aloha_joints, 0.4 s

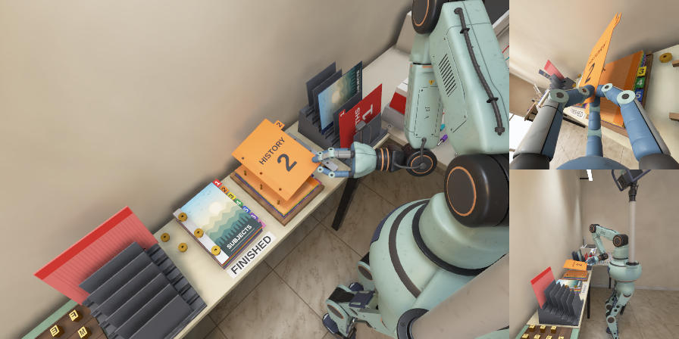R joints 44 64 144 97 90 -46, 328 7 128, 76 64 -12, 7 -27 -96, 0, tips 0 -7 145, 5 4 146, -4 4 146. Torso joints 316. Base. Camera 59 434 803, 45 -35 -82, -68 -73 -6
[0.761, 1.119, 2.515, 1.697, 1.568, -0.795, 0.00, 0.000, -0.007, 0.145, 0.005, 0.004, 0.146, -0.004, 0.004, 0.146, 0.316, 0.000, 0.000, 0.000]

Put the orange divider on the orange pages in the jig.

[0.742, 1.216, 2.528, 1.760, 1.601, -0.810, 0.32, 0.000, 0.022, 0.122, -0.029, -0.017, 0.108, 0.031, -0.017, 0.108, 0.316, 0.000, 0.000, 0.000]
